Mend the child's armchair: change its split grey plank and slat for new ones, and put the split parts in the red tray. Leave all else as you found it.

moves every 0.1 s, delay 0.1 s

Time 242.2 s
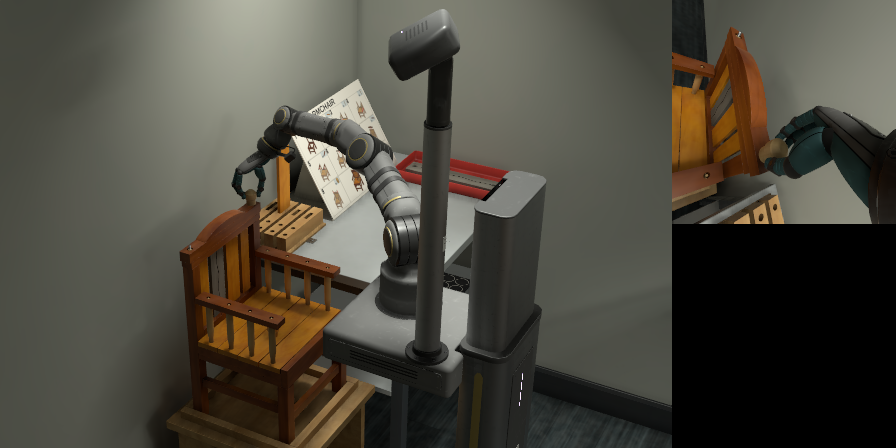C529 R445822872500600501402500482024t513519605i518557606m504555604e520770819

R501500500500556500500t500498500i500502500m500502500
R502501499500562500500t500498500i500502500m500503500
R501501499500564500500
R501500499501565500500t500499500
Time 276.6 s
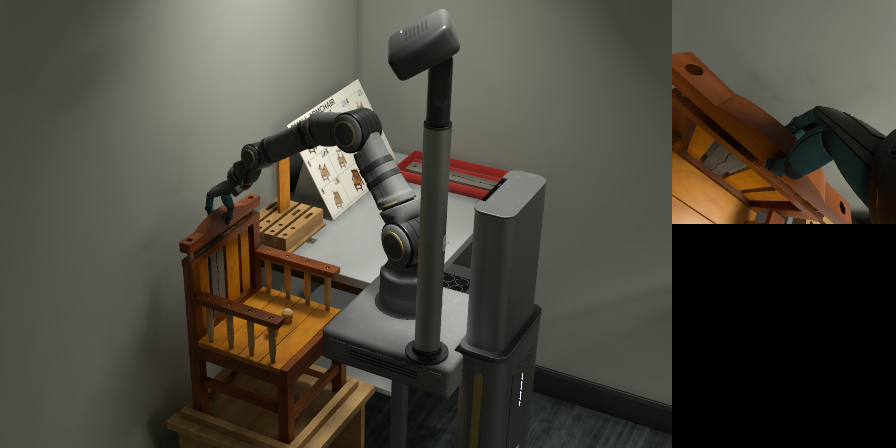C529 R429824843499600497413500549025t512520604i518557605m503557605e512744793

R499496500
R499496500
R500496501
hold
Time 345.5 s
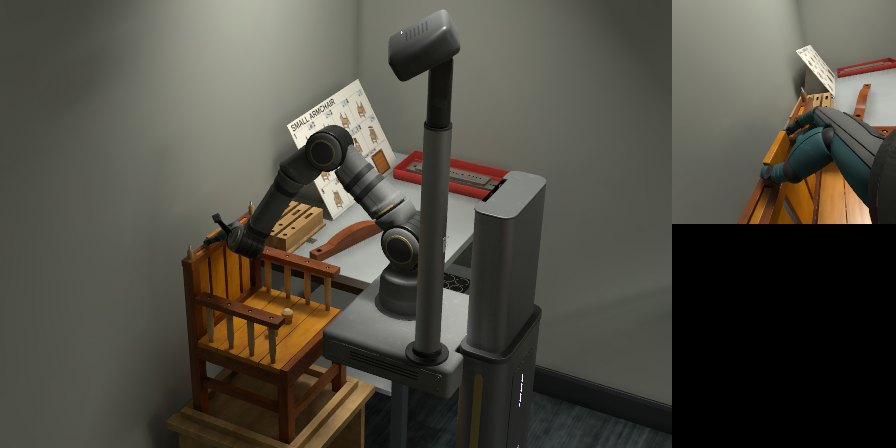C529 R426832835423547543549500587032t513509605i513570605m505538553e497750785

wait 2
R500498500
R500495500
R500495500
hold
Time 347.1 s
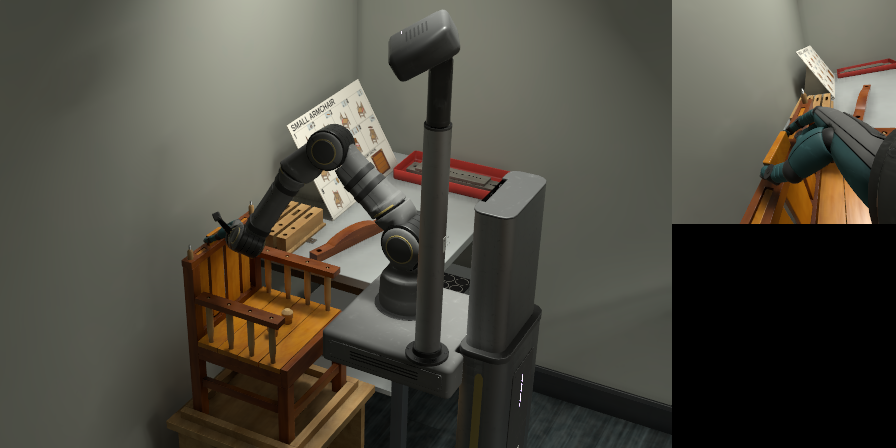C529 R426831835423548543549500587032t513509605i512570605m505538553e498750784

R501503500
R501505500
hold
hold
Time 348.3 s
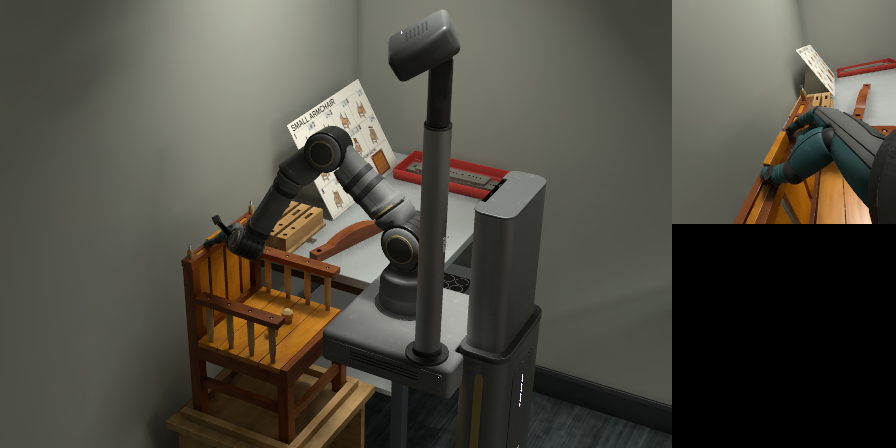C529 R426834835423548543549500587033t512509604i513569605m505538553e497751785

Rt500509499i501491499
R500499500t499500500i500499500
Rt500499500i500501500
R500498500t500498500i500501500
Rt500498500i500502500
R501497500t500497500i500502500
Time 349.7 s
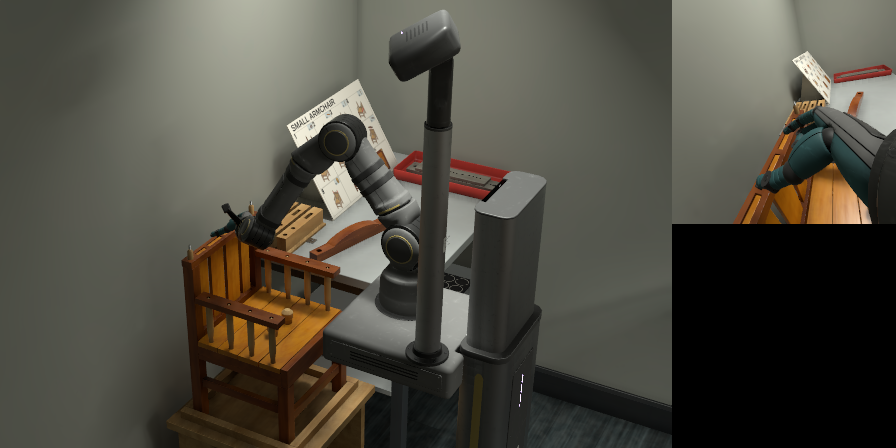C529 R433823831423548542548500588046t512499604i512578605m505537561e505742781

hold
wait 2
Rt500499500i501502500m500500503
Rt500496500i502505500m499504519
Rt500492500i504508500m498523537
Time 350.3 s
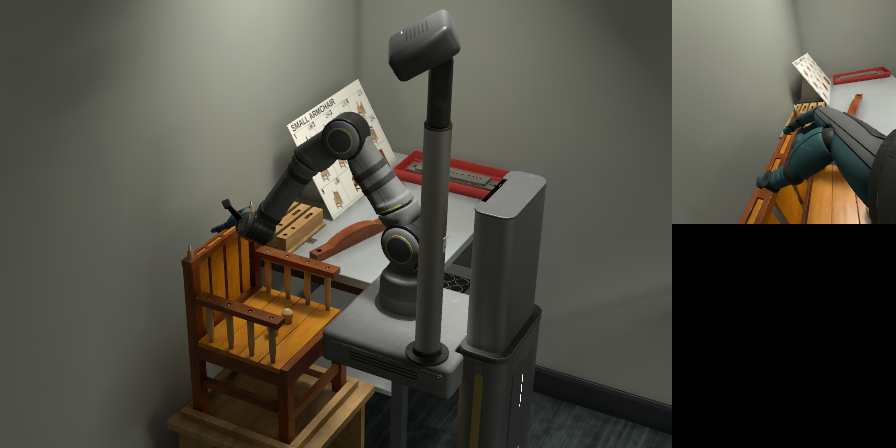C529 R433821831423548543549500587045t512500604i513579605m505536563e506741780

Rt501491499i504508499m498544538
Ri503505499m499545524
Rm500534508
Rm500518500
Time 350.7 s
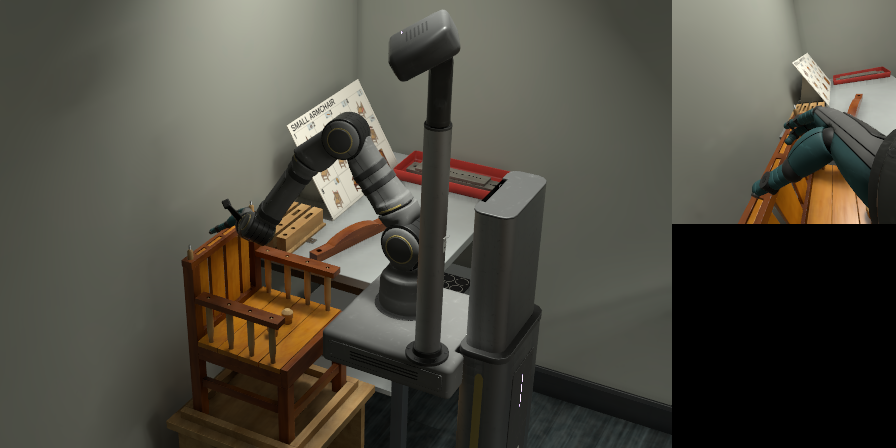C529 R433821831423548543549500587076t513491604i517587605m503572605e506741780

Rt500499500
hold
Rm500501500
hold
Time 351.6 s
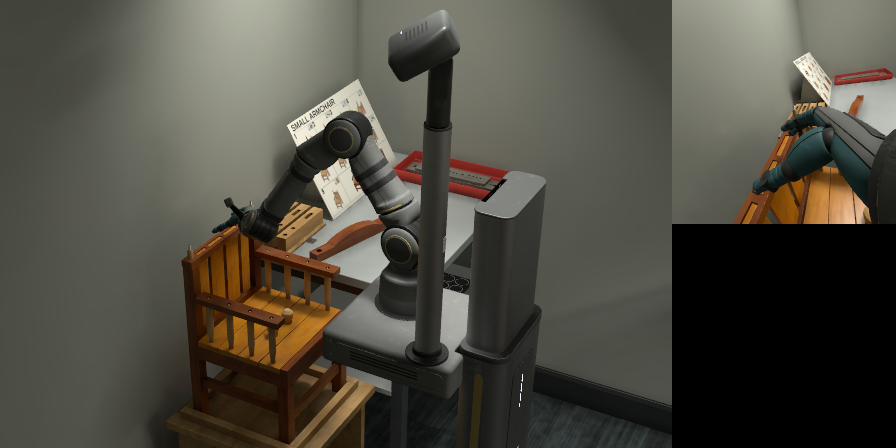C529 R435822834424552539546500589071t513496605i518578606m503582605e508740781

R541515551490484476500t500507500i500498500m500497500
R544517554491482475500t500503500i500497500m500498500
R547518555493480475500t500505500i500497500m500498500
R547519554494479476500t500511500i500493500m500496500
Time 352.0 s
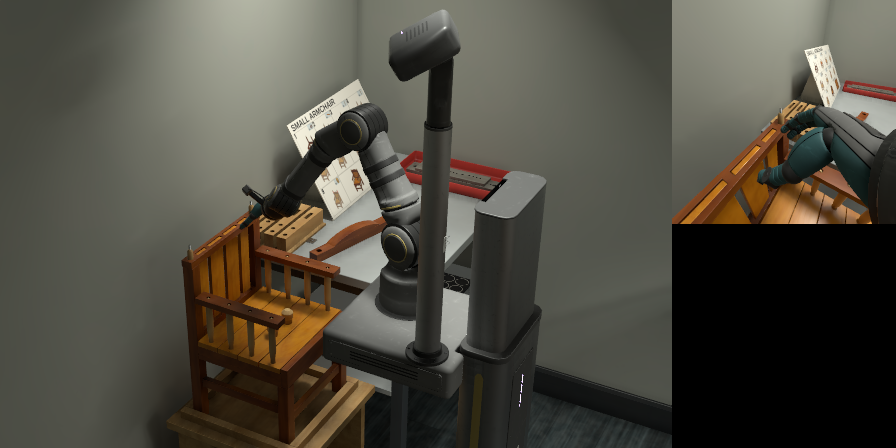C529 R448828850437575520529500596059t513505605i518575605m503576605e515737785

R548520553496477477500t499500500i500499500m500499500
R548521552498475478500t500506500i500495500m500496500
R549522551500473480500t500496500i500501500m500498500
R550522549502473482500t500497500
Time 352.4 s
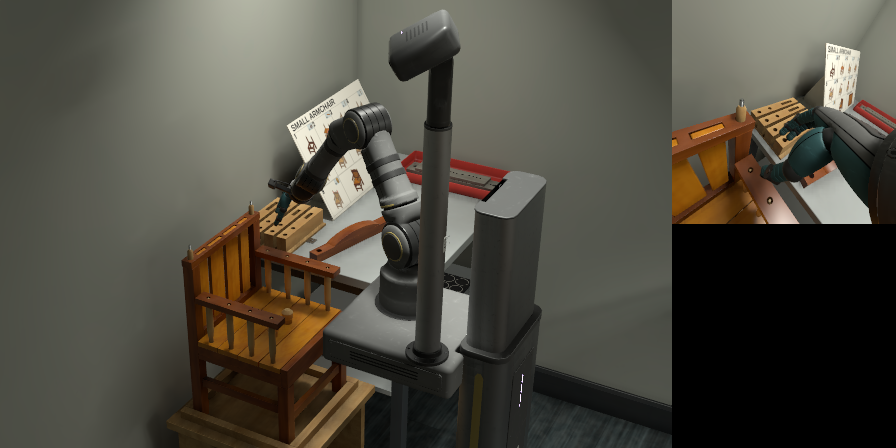C529 R466836869458591501502500600051t513509605i518571605m503574605e518741794

R551522547503472484500
R551522546504472485500
R553523545505471487500e537534536
R553523543506472489500e537538532
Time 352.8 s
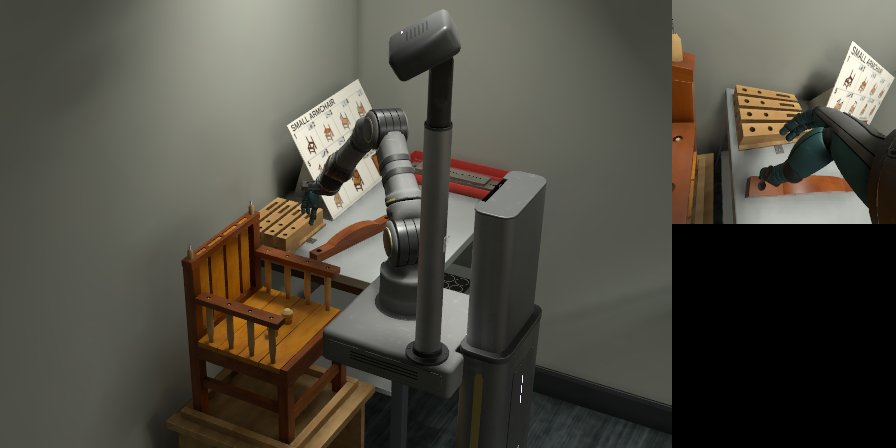C529 R484844885481598493468501595053t513507605i518572605m503572605e530750809

R552522538506473490500e537539527
R549521534506475492500e533540522
R541518527505479493500
R531514520505484496500
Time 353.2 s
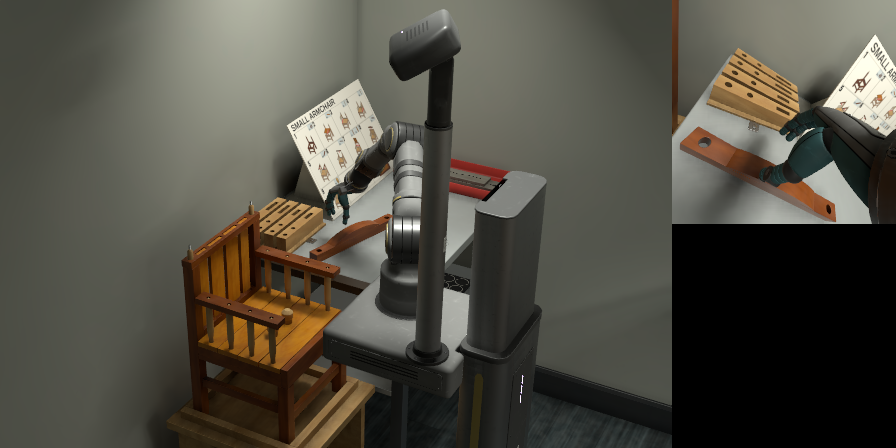C529 R503852900496600495438501579053t513507605i518572605m503572605e542764819

R518508511503491497500
R508503505502496499500
hold
hold
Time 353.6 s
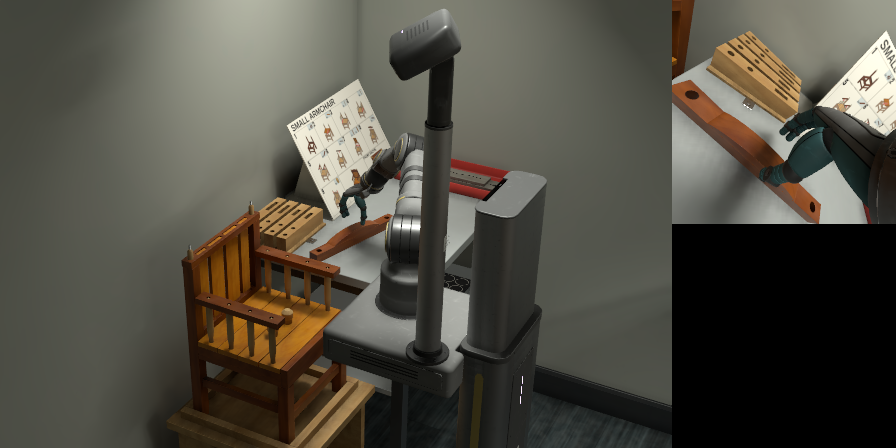C529 R512856905500600499427501569053t513507605i518572605m503572605e547772823

hold
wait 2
R498500499
hold
hold
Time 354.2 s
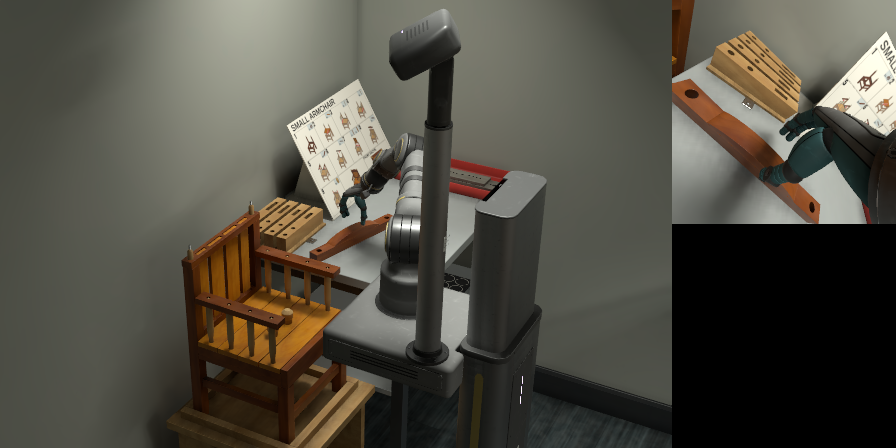C529 R512856905500600500427501569053t513507605i518572605m503572605e547772823

hold
R499507500500501500500t500502500i500498500m500498500
R499514500500503500500t500504500i500497500
R499519500t500501500i500498500
R499519500t500505500i500497500m500498500
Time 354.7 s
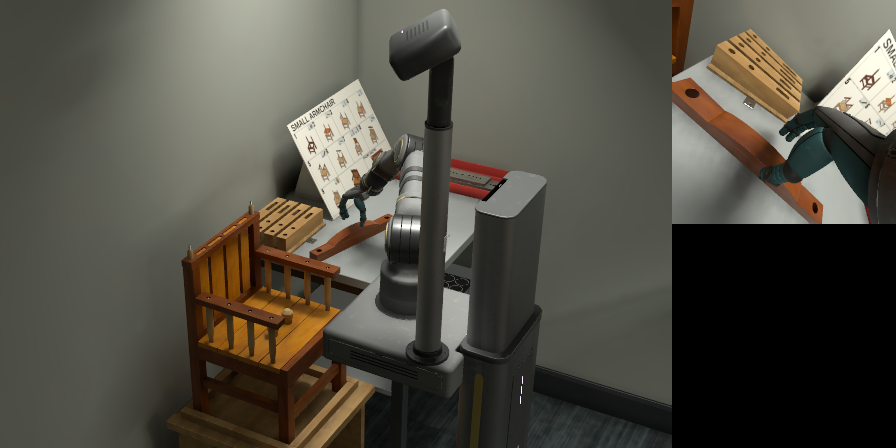C529 R512859905500600500428501570050t513508605i518570605m503571605e546773823

R499519500t500499500i500501500m500499500
R499518500i500501500
R500518500t500498500i500501500
R500517500
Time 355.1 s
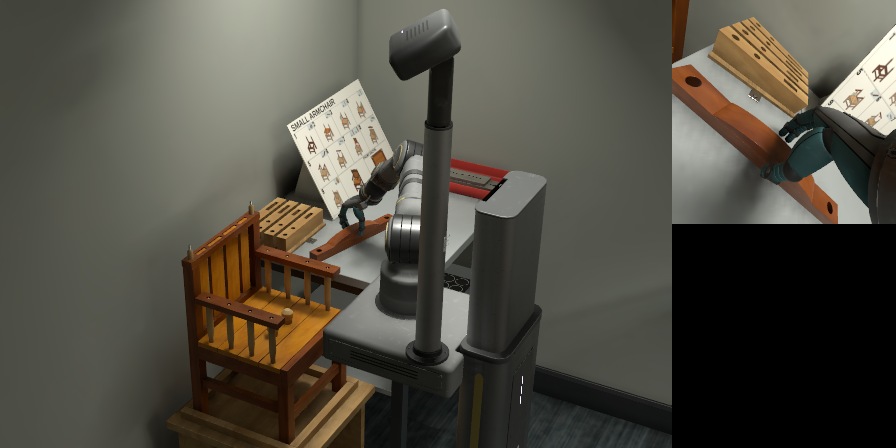C529 R511865905500600499429501571048t513509605i518570605m503569605e546777824

R500512500
hold
hold
hold
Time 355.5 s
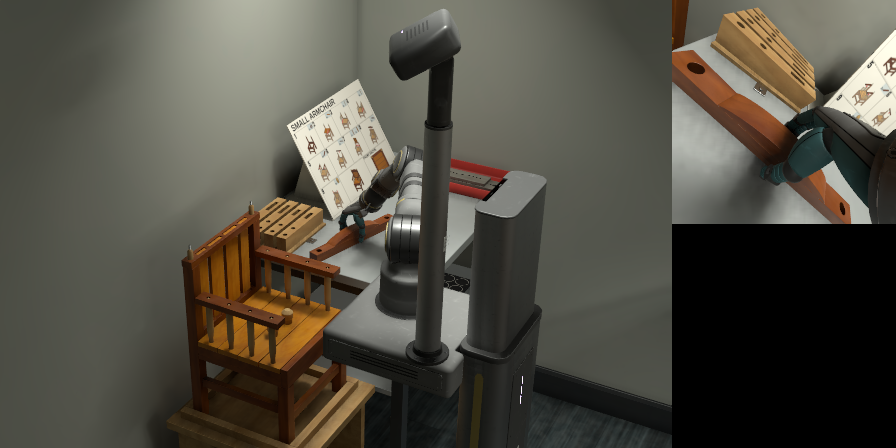C529 R512870905500600499429501571049t513509605i518570605m503569605e546781825

Rt500502500i500497500m500497500
Rt500504500i500495500m500495500
Ri500495500m500495500
Rt500505500i500495500m500495500
Rt500504500i500495500m500495500
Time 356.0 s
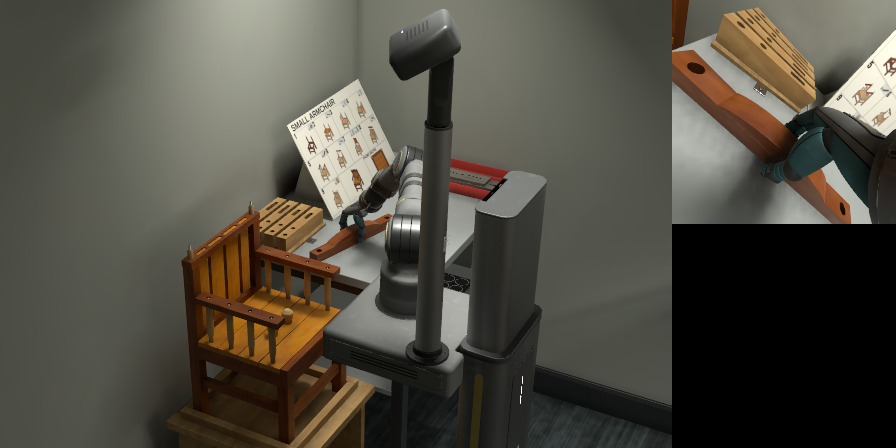C529 R512870905500600500429501571041t513512605i518565605m503565605e546781825

Rt500504500i500495500m500495500
Rt500505500i500495500m500495500
Rt500505500i500495500m500495500
Rt500505500i500495500m500495500
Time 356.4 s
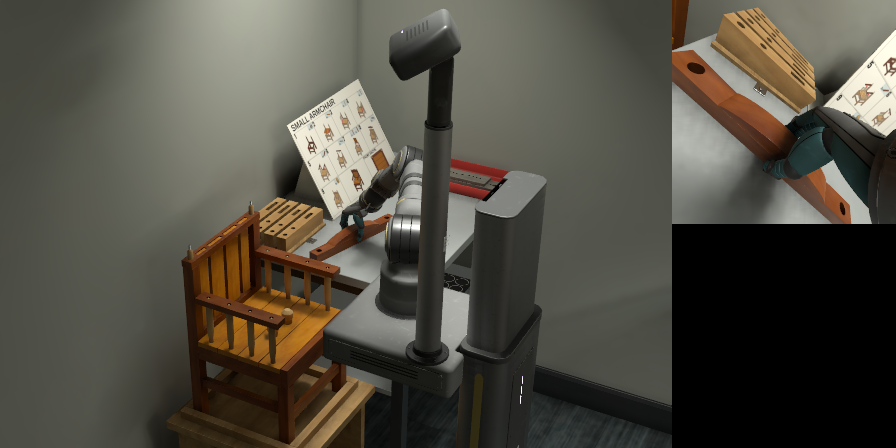C529 R512870905500600500429501571030t513517605i518559605m503559605e546781825

Rt500502500i500494500m500499500
Rt500506499i500496499m500498499
Rt501514496i500493497m500496498
Rt501519494i500490496m500494497
Rt501518495m500494498
R499498499t501518495i499488497m500493498
R499493499501500500500
R499487500
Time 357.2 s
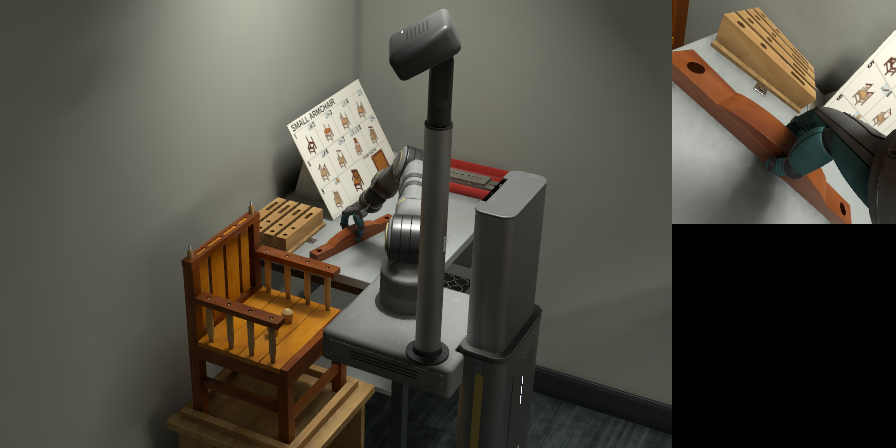C529 R512870905500600500429501571025t513520604i518557605m503557605e546781825

R500482500
R500483500
R500487500
hold
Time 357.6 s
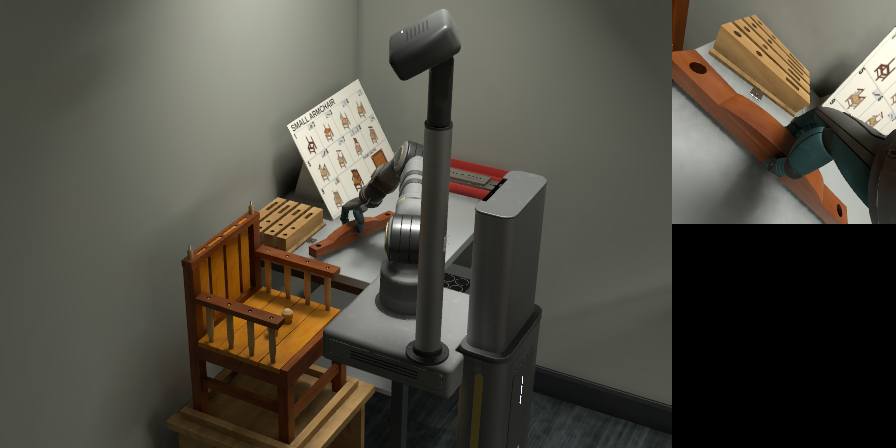C529 R512865905500600501429500571025t513519604i517557605m503557605e547777824

hold
hold
hold
R491490494
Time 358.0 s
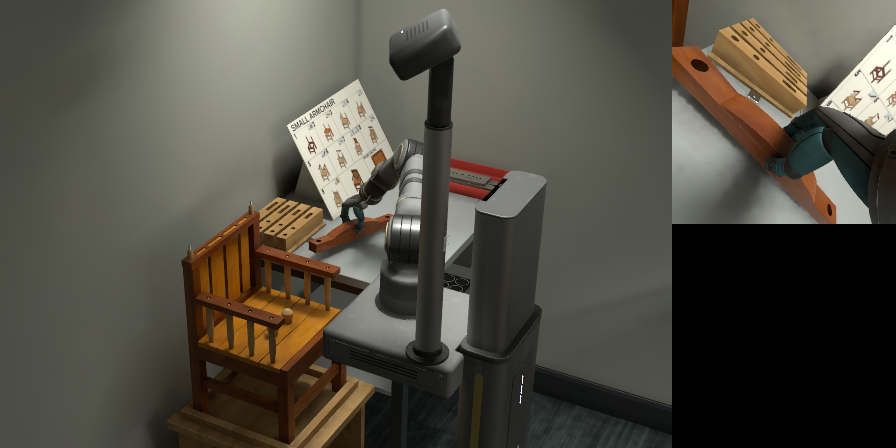C529 R512864905500600500429500571025t513519604i517557605m503557605e547776824

R482481487500499500500
R471470479500498500500
R465465474500498500500
R460461471500498500500
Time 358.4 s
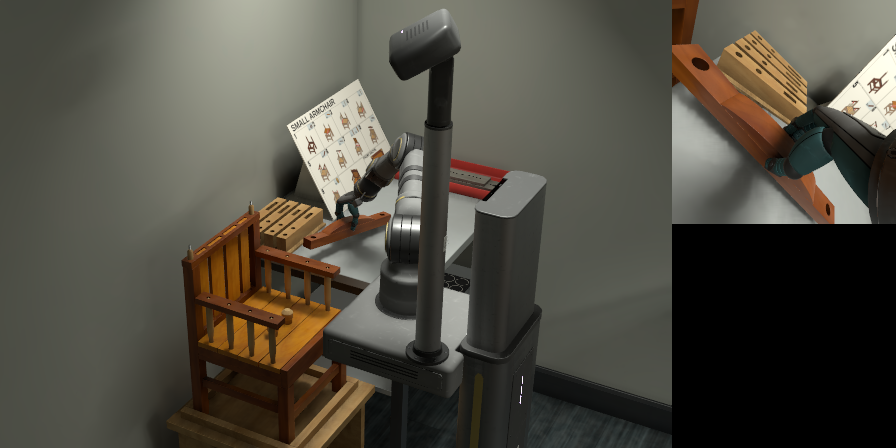C529 R506859902500600501428500570025t513519604i517557605m503557605e545770822

R457460469501497499500
R457460468501497499500
R456461467500497499500
R455462466500496500500
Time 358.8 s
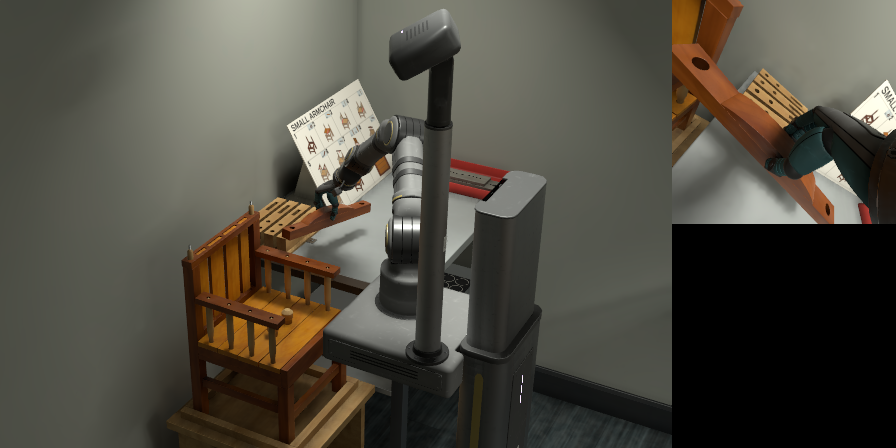C529 R492845891501600502426499567025t513519604i517557605m503557605e539755815

R455463466500496500500
R455464466500495499500
R454465466500495499500
R453467465501495499500
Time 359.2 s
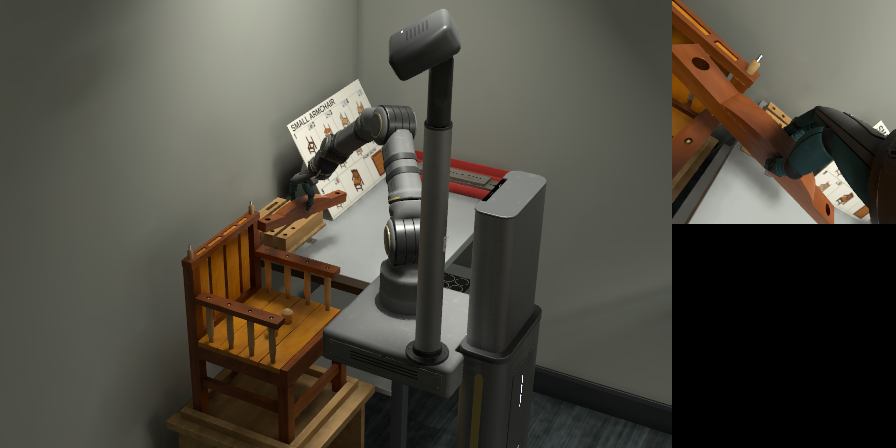C529 R476832879501600502423499564025t513519604i517557605m503557605e531745805

R453468465501495500500
R453470464501494499500
R452471464501494499500
R451473464501494499500
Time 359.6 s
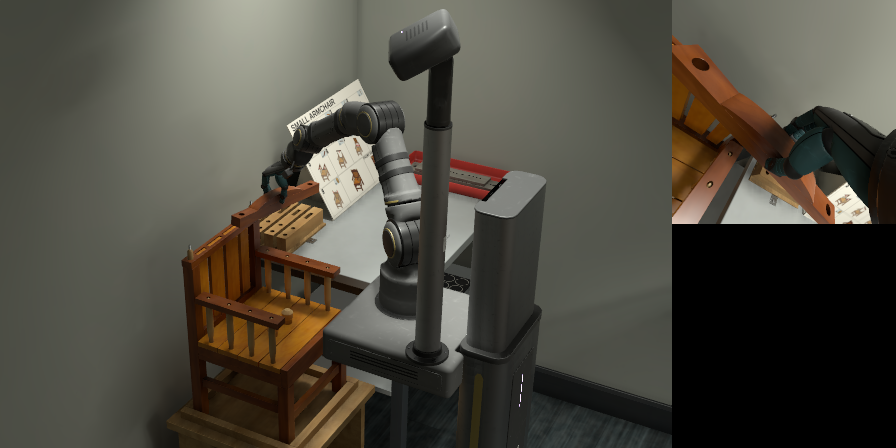C529 R460821866502600504419499559025t513519604i517557605m503557605e524740795

R451476462501494500500
R450479462501493500500
R451484462502493499500
R456493467502494499500
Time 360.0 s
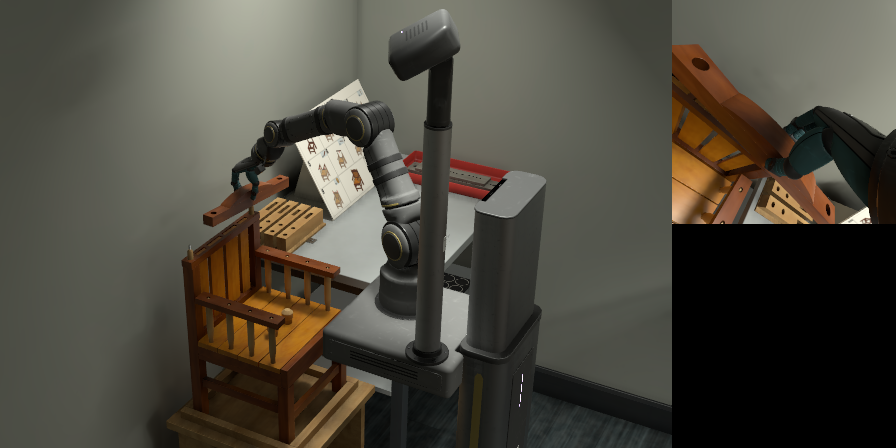C529 R442812853502600505415499552025t513519604i517557605m503557605e518738788

R464504472502496499500
R478515483
R489520492501499500500
R498515499
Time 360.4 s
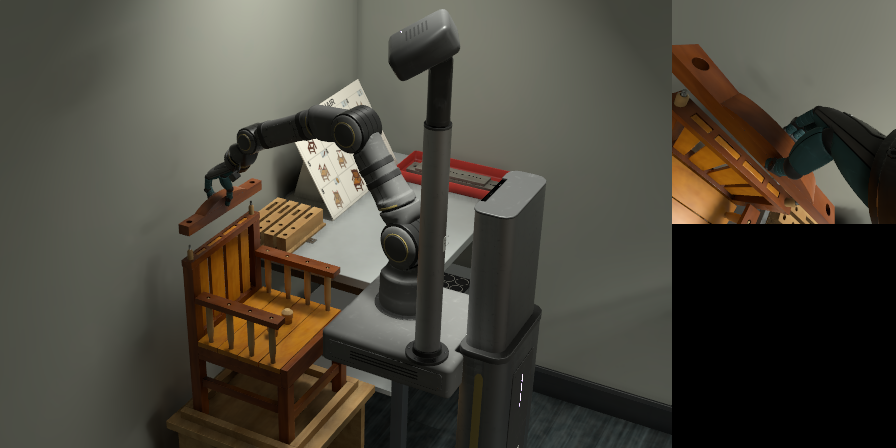C529 R429813842503600508412499547025t513519604i517557605m503557605e511740785

hold
hold
hold
hold
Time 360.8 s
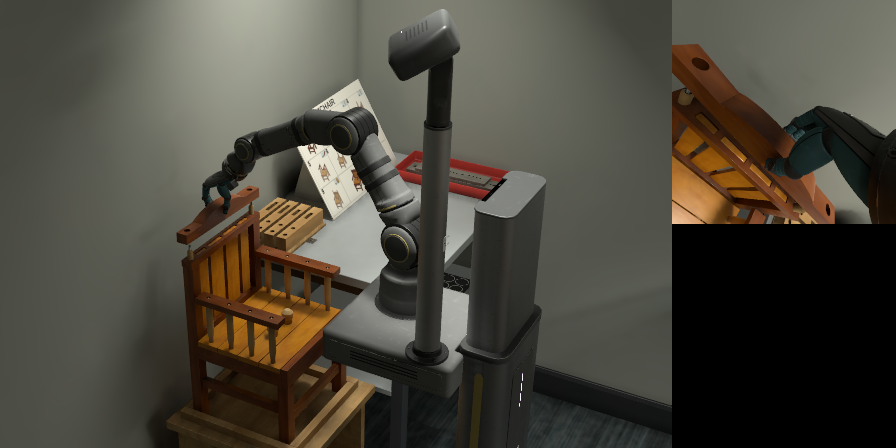C529 R428817842503600508412499547025t513519604i517557605m503557605e510741786

hold
R501499501
hold
hold
R501499501
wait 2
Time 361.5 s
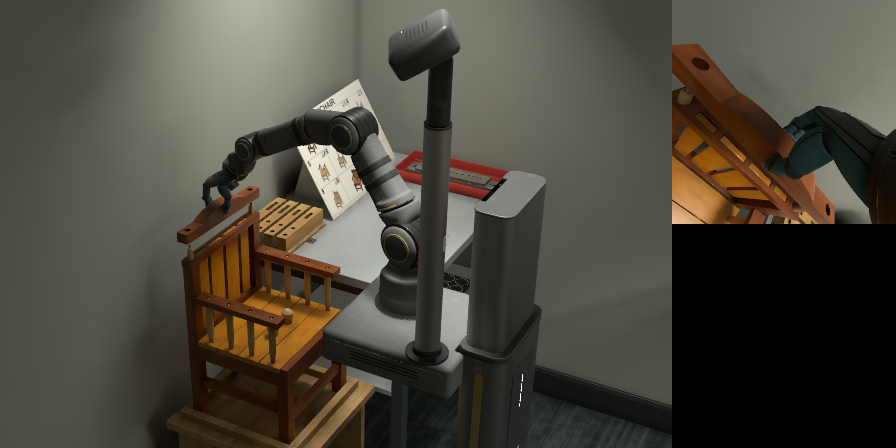C529 R428817842503600508412499547025t513519604i517557605m503557605e510741786

hold
R501504499502500498500
R501509499503500497500
R501512499
R500511500
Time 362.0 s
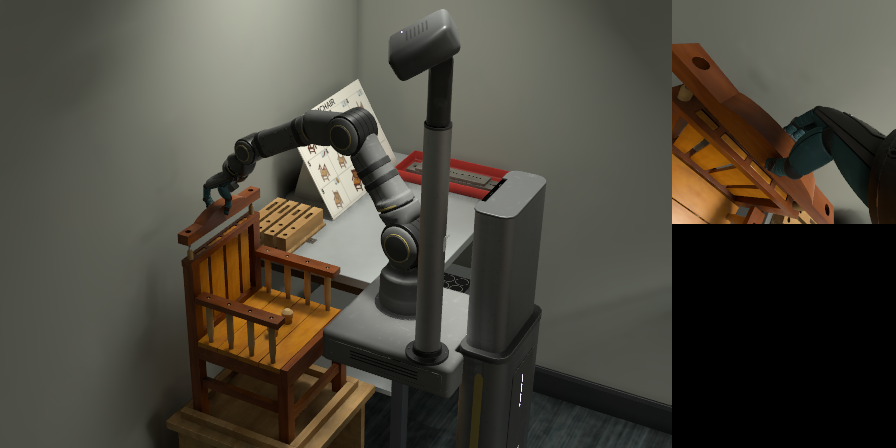C529 R429818842505599510412500547025t513519604i517557605m503557605e509741785

R500510500
R500510500
R500509500
R501507500
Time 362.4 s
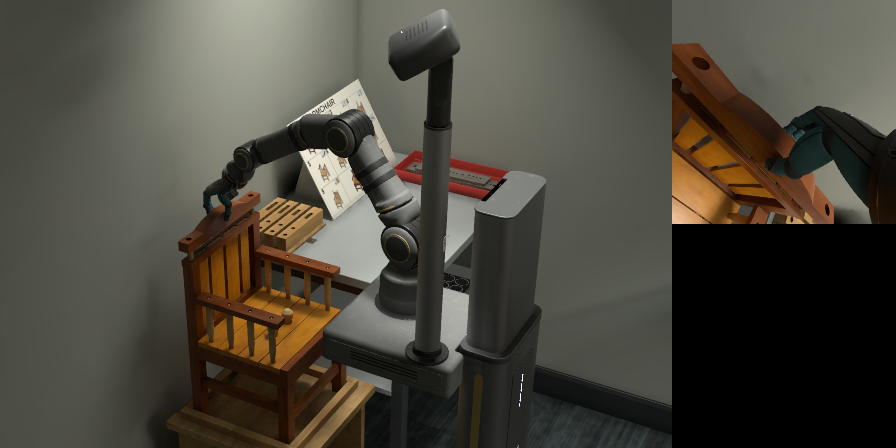C529 R429822842506599511412500547025t513519604i517557605m503557605e508742785

hold
hold
R500499500
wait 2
R500502500
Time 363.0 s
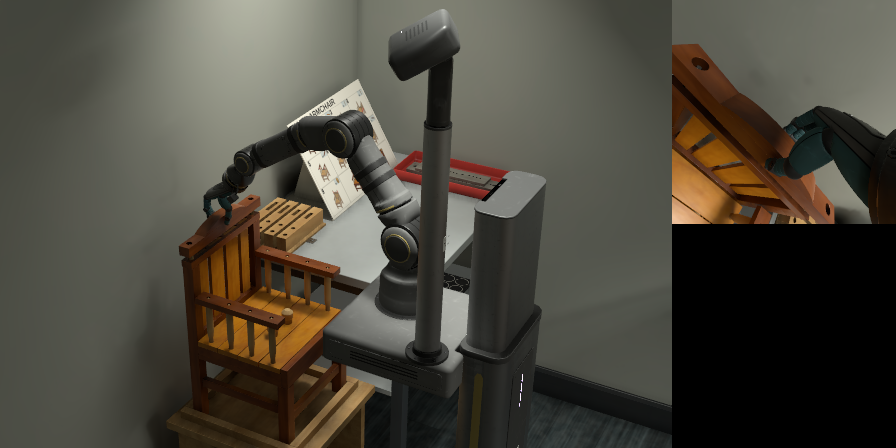C529 R429824842506599511412500547025t513519604i517557605m503557605e507743786

R500505500
R500508500
R501509500
R501508500
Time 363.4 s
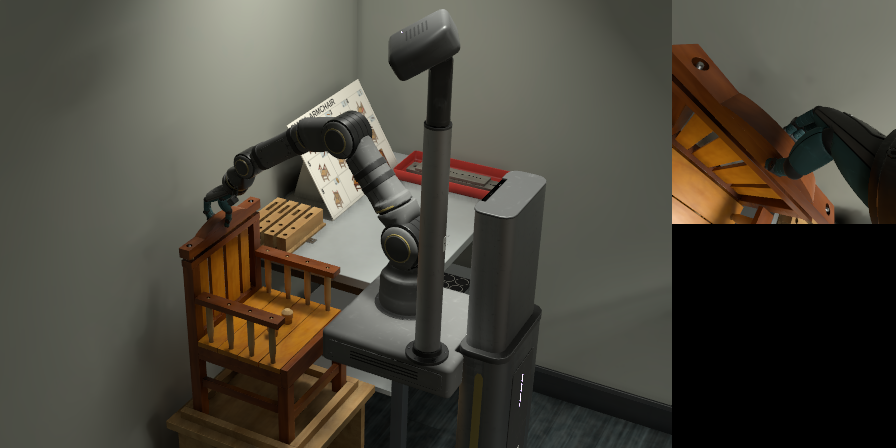C529 R429826842506599511412500547025t513519604i517557605m503557605e507743786

R500507500
hold
R500501501
hold
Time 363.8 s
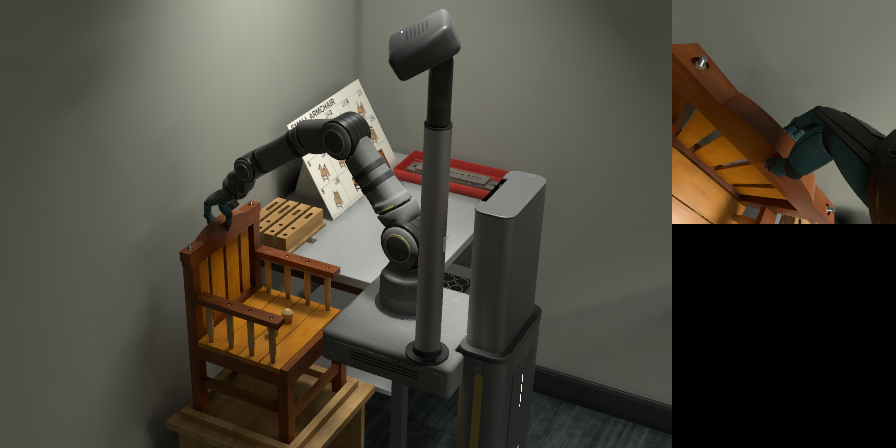C529 R429829842506599511412500547025t513519604i517556605m503557605e506744787

hold
Rt500514497i500491498m501495498
Rt500505499i500497499m500498499
R500500500t500499500i500501500m500501500
R500497500t500499500m500502500
R500487500t500499500i500502500m500502500
R501475500t500498500i500502500m500503500
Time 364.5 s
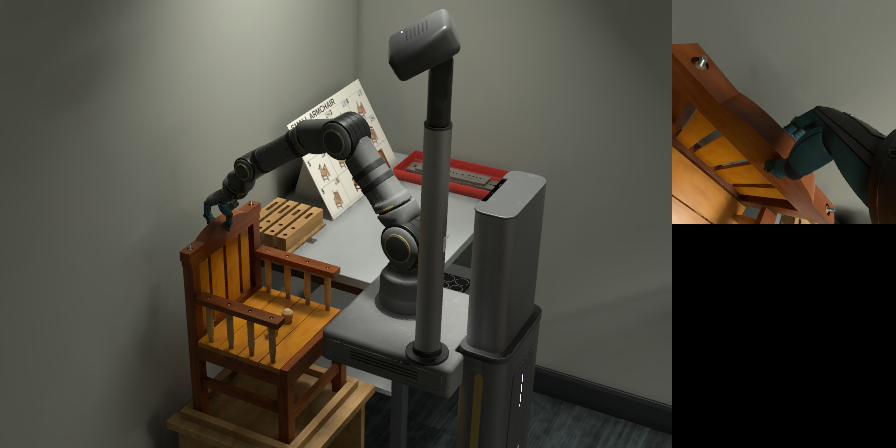C529 R429828842506599511412500547028t512517604i517558605m503558605e506744787

R504462499500499500500t500495500i500507500m500506500
R510458497500498500500t500490500i500511500m500510500
R526472491498497501500t500493500m500509500
R543494485497497501500
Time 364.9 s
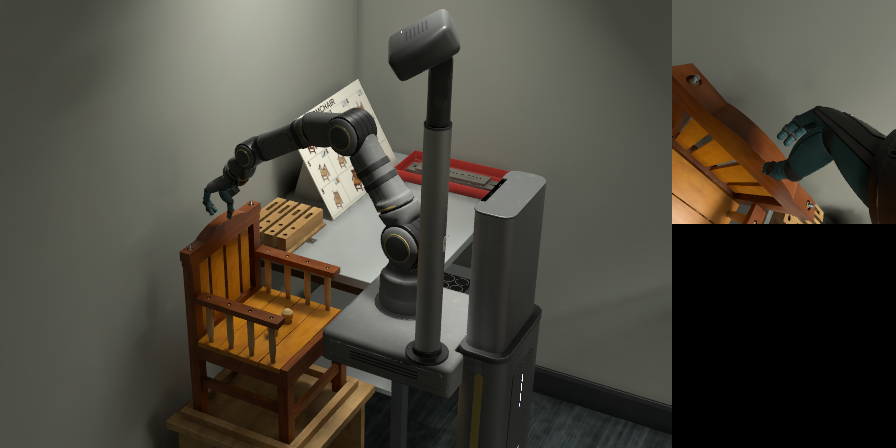C529 R430818841506599511411500546039t512513605i517564605m503564605e510740784

R552521482496499502500
R550539482496501501500
R545553485496501501500
R540559488497498500500
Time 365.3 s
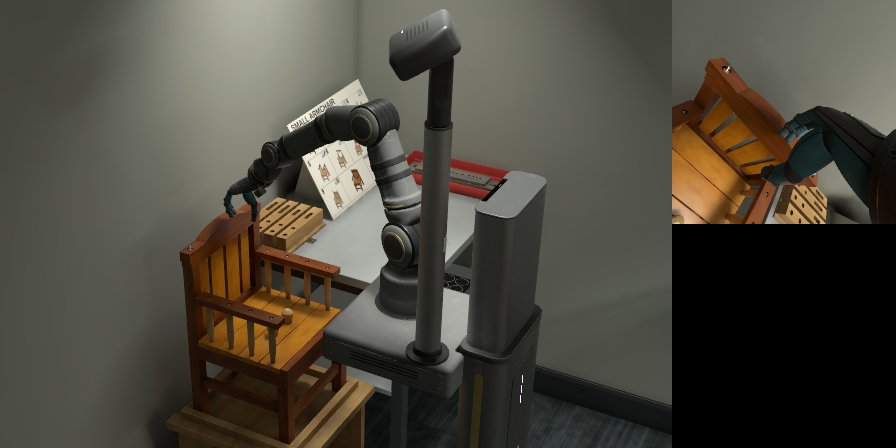C529 R446821836503600508411499545049t512509605i517570605m503570605e522734782

R537563491497495500500
R533564492497491501500
R529565493497488501500
R525564495497486502500
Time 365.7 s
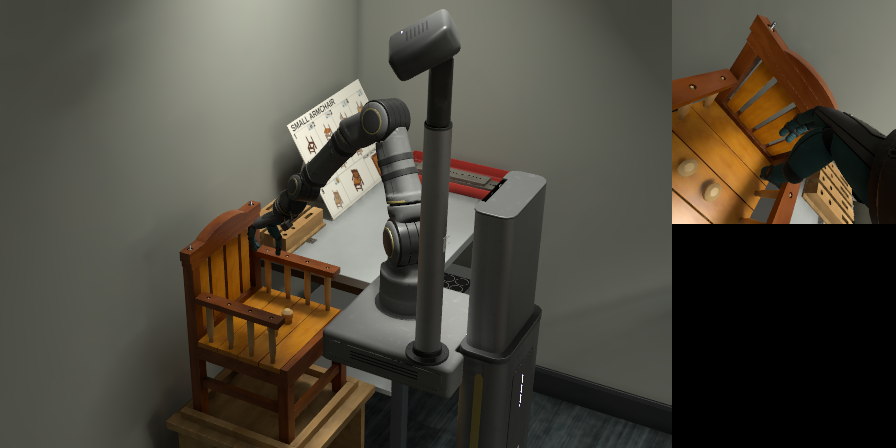C529 R459843832503600504408501540049t512509605i517570605m503570605e528738794

R521562497498486501500
R518558499498486501500
R513548499498488501500
R510537500498491501500
